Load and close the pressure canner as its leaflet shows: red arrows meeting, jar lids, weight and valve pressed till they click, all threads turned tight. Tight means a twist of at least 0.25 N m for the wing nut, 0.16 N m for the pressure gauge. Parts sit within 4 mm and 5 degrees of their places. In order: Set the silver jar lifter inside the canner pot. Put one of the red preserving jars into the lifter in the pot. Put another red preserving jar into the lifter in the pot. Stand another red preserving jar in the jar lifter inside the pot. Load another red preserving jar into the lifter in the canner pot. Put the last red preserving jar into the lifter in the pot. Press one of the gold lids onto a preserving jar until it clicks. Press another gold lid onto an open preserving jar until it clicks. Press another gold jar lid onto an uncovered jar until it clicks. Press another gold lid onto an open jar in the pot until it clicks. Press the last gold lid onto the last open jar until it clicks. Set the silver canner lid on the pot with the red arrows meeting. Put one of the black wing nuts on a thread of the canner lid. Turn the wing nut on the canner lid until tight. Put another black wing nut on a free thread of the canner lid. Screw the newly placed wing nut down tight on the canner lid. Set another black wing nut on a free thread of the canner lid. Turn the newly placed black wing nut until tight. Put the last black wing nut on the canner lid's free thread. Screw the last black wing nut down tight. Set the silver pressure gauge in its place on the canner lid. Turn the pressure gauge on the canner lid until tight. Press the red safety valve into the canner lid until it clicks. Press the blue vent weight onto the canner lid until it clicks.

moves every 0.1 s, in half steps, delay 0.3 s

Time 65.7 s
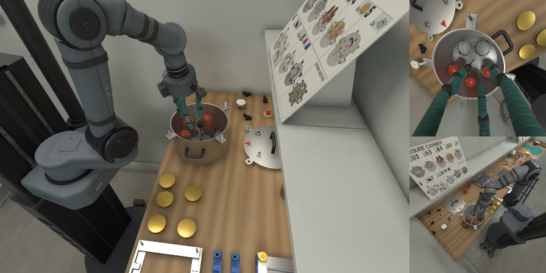C546 R486634406514598512498513401061e440534360

R616490465520512465500
R610498441514514469500
R599504422508516472500
R590510408506518474500
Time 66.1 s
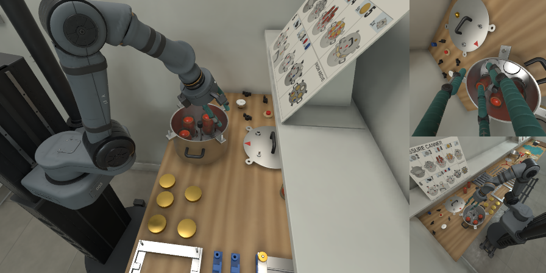C546 R514632404542585531500534406061e444535353

R582516403504520476500
R579518399503520478500
R579522399501518480500
R576522401501518480500
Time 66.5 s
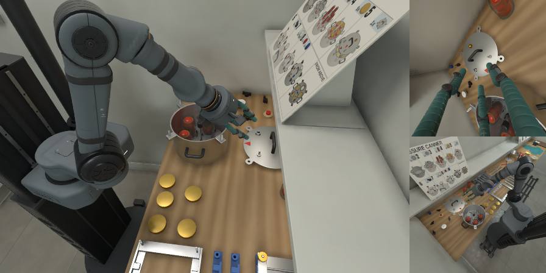C546 R532633388558576529496539408061e449537348

R572522408499518480500
R567520418499516482500e550534475
R556518431499512484500
R544516445499510486500
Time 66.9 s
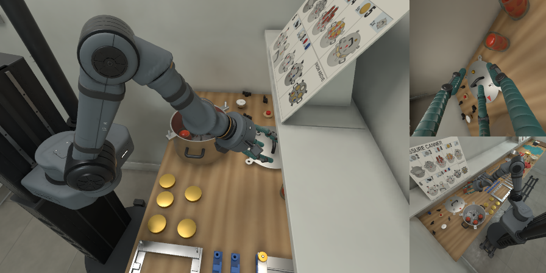C546 R550639364574565520489541409061e462543341

R535512460499508490500
R524510473498506494500
R511504485
R502500494500502498500
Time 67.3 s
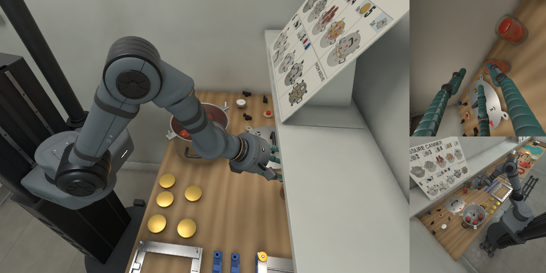C546 R560642353580558515486542410061e469549338

R500500500
hold
hold
hold
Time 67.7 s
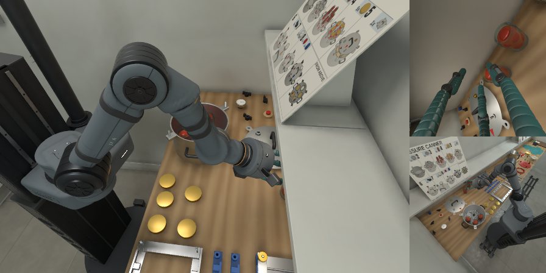C546 R562642350582556513485542410061e472551337

R504508502500500500520
R510516505
R514522505
R516524503
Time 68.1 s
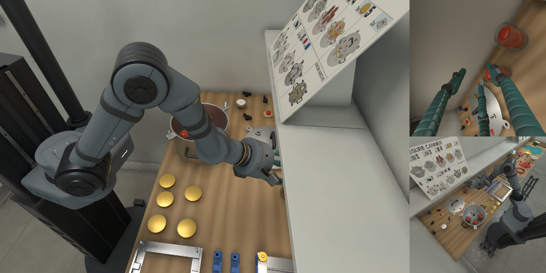C546 R562643350582556513485542410061e472551337

R514522501
R512518501
R510512503
R506508502
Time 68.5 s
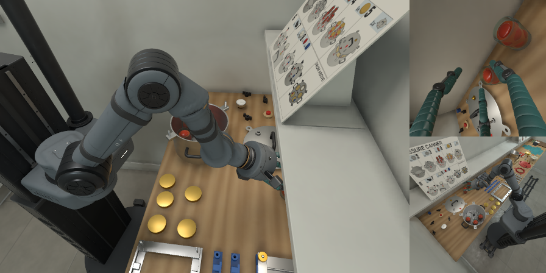C546 R566648351582556513485542410081e476554338

R502504500
R500502500
hold
hold
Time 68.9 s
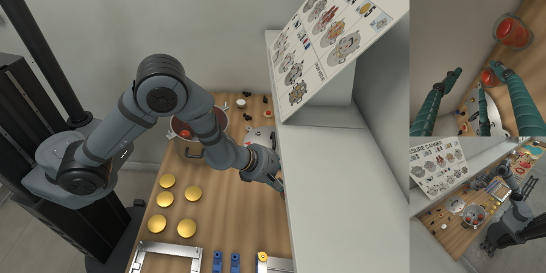C546 R567650352582556513485542410081e479557338

R502502500498500500471
R502504500
hold
R502500500
hold
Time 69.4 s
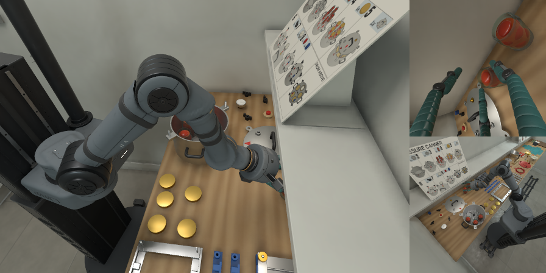C546 R568651352582556512486541410079e479557339

hold
R486486503500496500500
R465474508500488500500
R431478512500478500500
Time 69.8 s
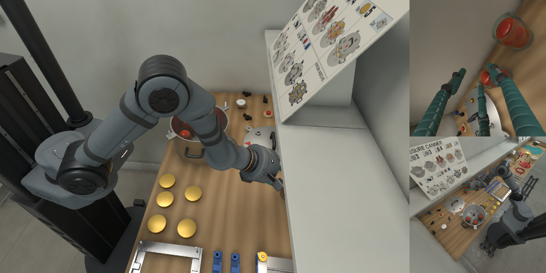C546 R568651352582556512485541410061e480558339

R397492514500470500500
R383498515500464500500
R383498515500462500500
R397496514500466500500e447492455
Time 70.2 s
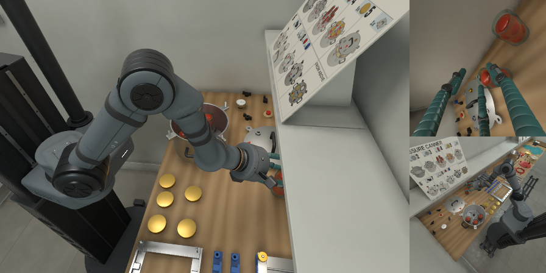C546 R557648354580556521496541409061e474553336

R419498513500472500500e452498463
R451510507500482500500e479510477
R482522503e503520490
R498518502e502516496
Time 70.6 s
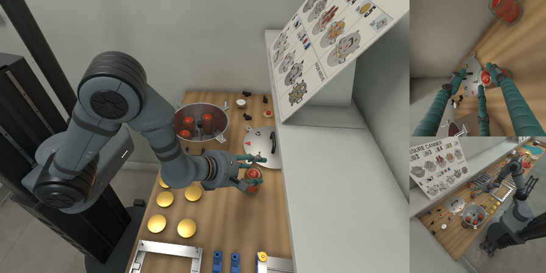C546 R533647357572556540518541410061e463550327

hold
R496498500
hold
R502500500500500500521
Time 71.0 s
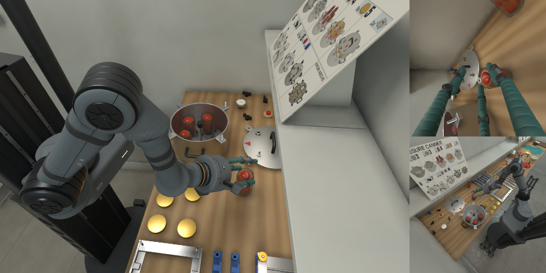C546 R529651358570556544523541412061e461553324

R500498500
R500494500
hold
hold
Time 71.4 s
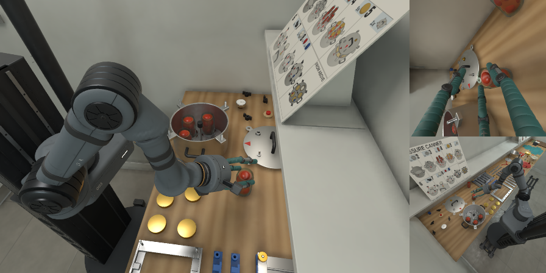C546 R529650358570556544523541412066e461552324

hold
hold
hold
hold
R506502502500504506500
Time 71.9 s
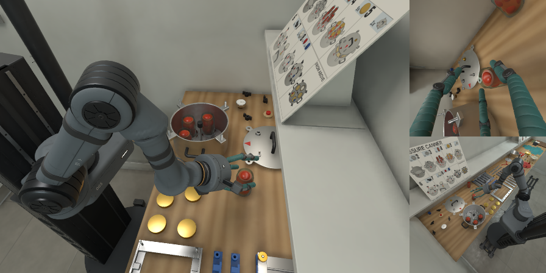C546 R529650358570556544523541412082e461552324

R514504505497508512500
R519504509495514516500
R522502507493520520500
R520502503492524526500
R514502499492526528500
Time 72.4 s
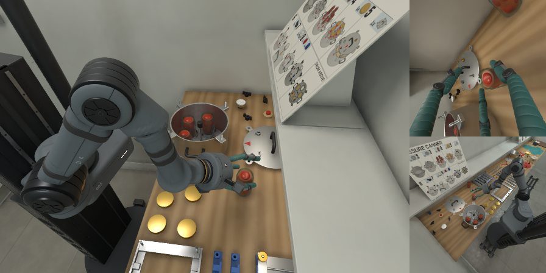C546 R530651358569560542519541411082e460551325

R508504497490528527500
R504504494490528527500
R502504494492524528500
R502504494494522526500
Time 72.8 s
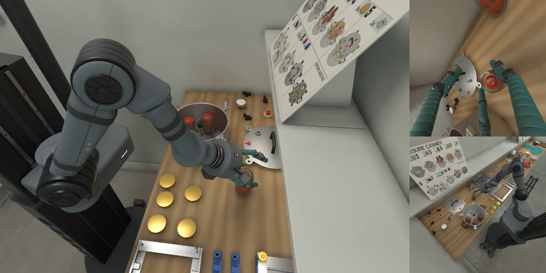C546 R535651359562573527496538408082e459546332

R503502492494522526500
R503502492492524528500e529494544
R501500488494526530500e532502538
R495502492494524532500
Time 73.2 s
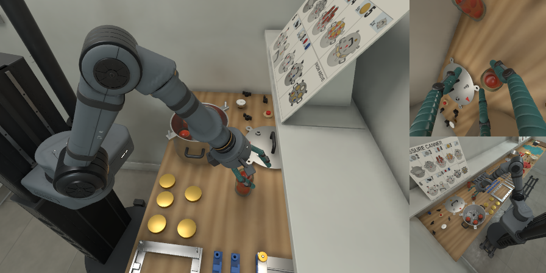C546 R535652358549586512472530409082e462544339

R484504493496522534500
R476502496498522534500
R474504500500518530500
R474504500500514524500
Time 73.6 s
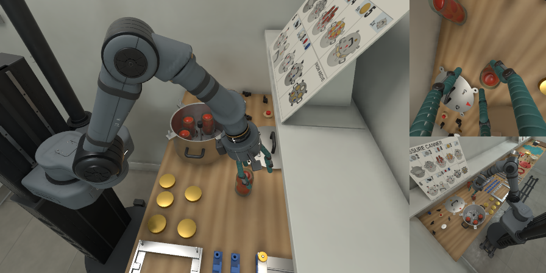C546 R535652356530595502450517415082e468544347

R480504501501510520500
R486502501501508514500
R492502501501506508500
hold
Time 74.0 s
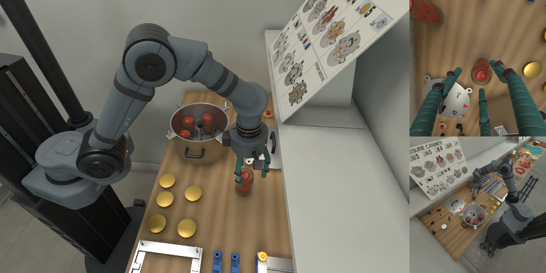C546 R529653356507600500436504423082e475548349

hold
R500500500500500500460
R500502500500500500460
R500506500498498500460
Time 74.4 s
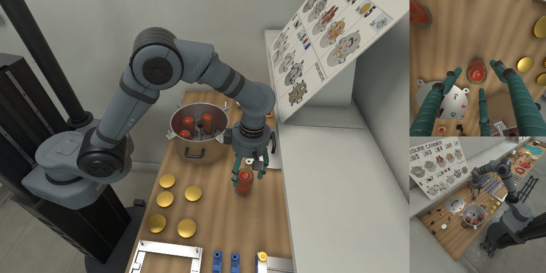C546 R527653356500600500433500426082e477550349

hold
R500502502500500500500
hold
hold
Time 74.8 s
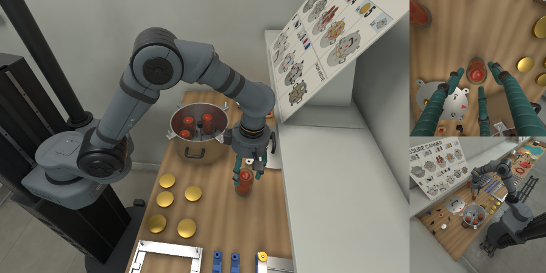C546 R527654356500600500433500426065e477550349

R500500500
hold
hold
hold
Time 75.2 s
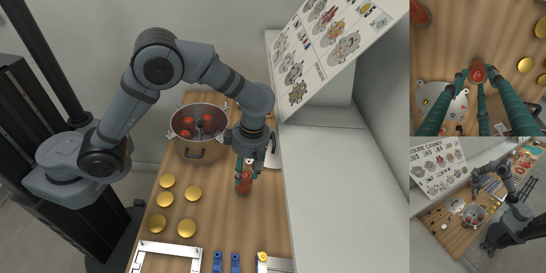C546 R527654356500600500433500426051e477550349

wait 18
R500478500
R496452502500502500500
R473434510500512500500
R447426521500524500500
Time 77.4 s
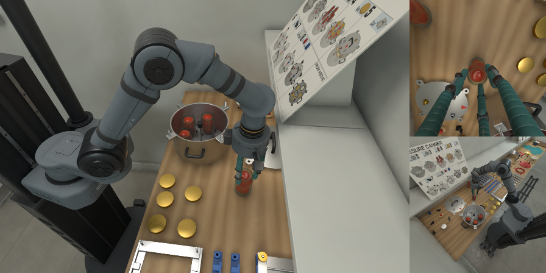C546 R527654356500600500433500426051e477549349

R426424531500532500500
R415426539500534502500
R415430545500534502500
R421428551500536502500
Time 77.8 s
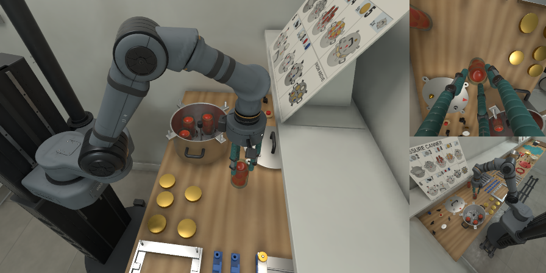C546 R522641359501600500426500432050e468544350

R438424564500538502500
R461422576500538502500
R492428588500536504500
R516440599500534502500
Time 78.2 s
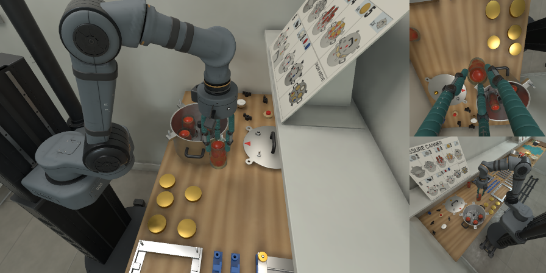C546 R502623370501600500409501458050e446535352

R531462606500534500500
R537488609500534500500
R531520606502538498500
R522550592502538498500
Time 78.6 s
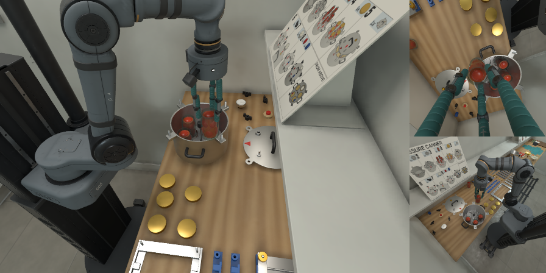C546 R500610387499600499402499481050e448536361

R509576555502524498500
R503594516
R500598498
R498592496
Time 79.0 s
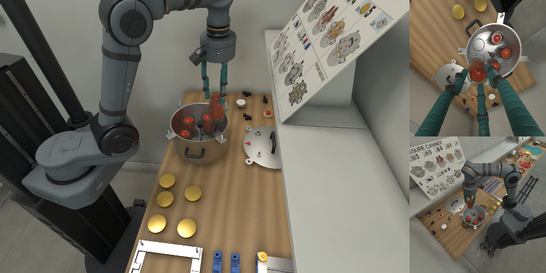C546 R507614409499600499400499509050e459541377

R498578500
R498564498
R498546498
R498530498
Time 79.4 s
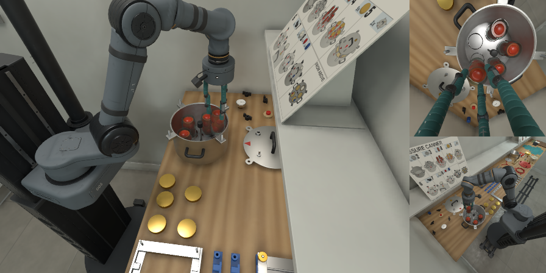C546 R507635411500600500401500512050e462543379

R500514500
hold
hold
hold
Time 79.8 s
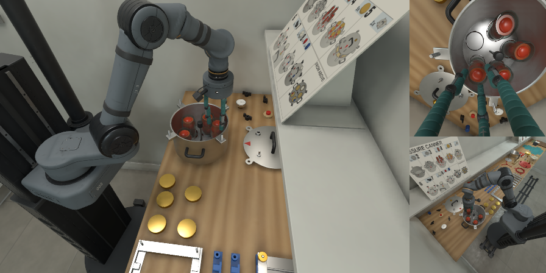C546 R507646411499600500401499512050e465545381

hold
R498502498
R498508496
R498508498
hold
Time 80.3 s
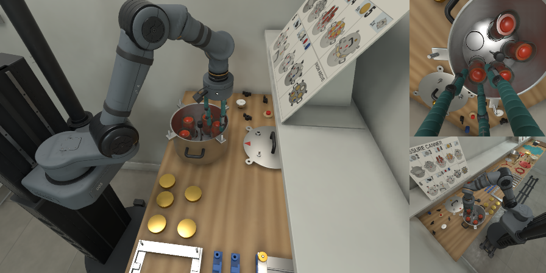C546 R507647411500600500401500512050e465545381

R498500500
hold
hold
hold
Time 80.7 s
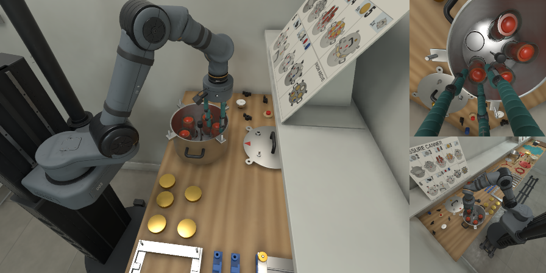C546 R507648411500600500401500512050e466545381

hold
R500500500
R500504500
R500508498
R500508498
R500508500
R500510500
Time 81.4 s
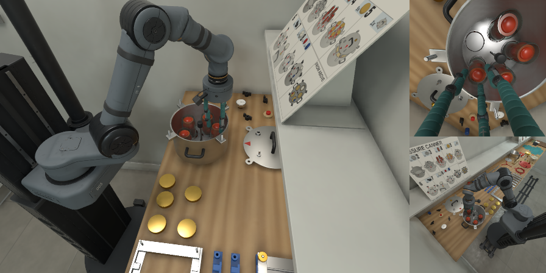C546 R507649411499600500401499512050e466546382

R500508500
R500504500
hold
hold
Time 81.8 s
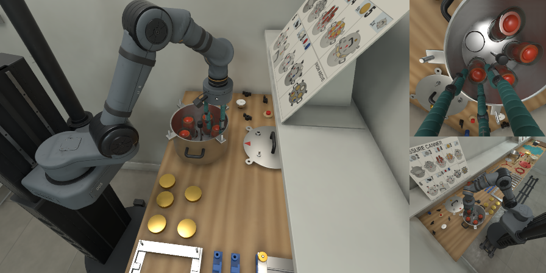C546 R507652411499600500401499512050e467546382

R500502500498500500510
hold
R500500500
hold
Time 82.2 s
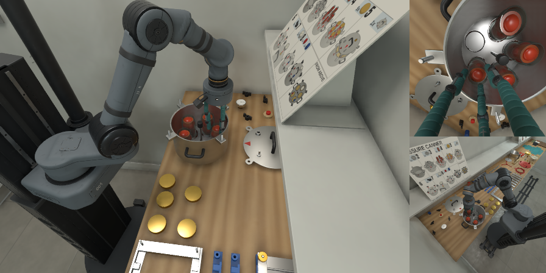C546 R507652411499600500401499512051e467547382

hold
hold
hold
hold
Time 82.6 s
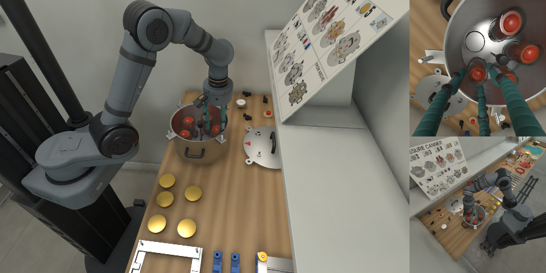C546 R507652411499600499401499512061e467547382

R500474500
R500446500
R500426500
R506424496502496496500
R542446473505484486500
R578472441510472475500
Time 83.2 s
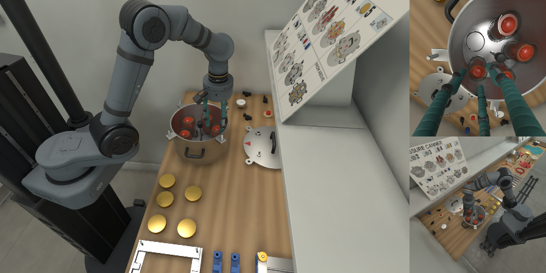C546 R507644411500600500401500512061e464544380

R595492420512464469500
R594502412510462465500
R586510405504464462500
R575518398498468464500
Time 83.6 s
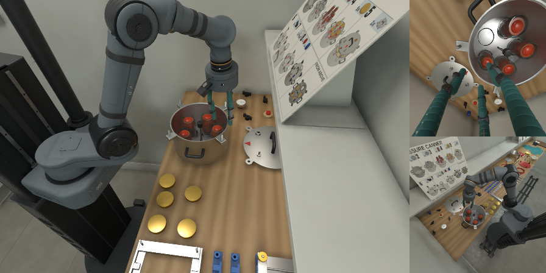C546 R516634405510599504401510500061e461541372

R565522394492474463500
R557524397488480463500
R548522405486482463500
R542518412484480463500
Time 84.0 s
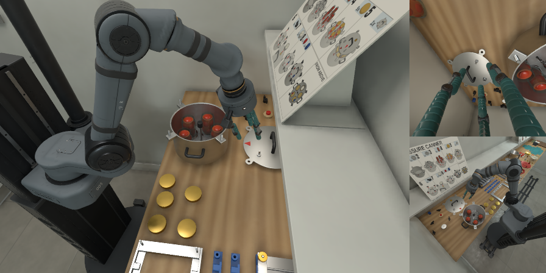C546 R537637381536592513412539472061e461540353

R540512410482480463500
R540508406480480465500
R542504400474480464500
R549502395466484464500
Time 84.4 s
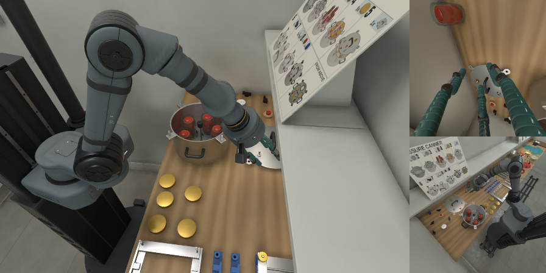C546 R547641360559580511431557455061e462541343

R548502405462488468500
R545502419460492469500
R540502436463496476500
R533502450467498480500
